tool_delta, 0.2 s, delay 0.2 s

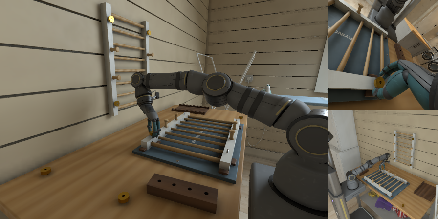R -47 249 609, -5 99 11, 48 12 -87, 36, tips 13 15 105, 20 63 105, 5 64 105. Base. Camera 309, 0 24 97, 100 0 0

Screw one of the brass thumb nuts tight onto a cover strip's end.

R500500500501500501487t500507500i500493500m500493500
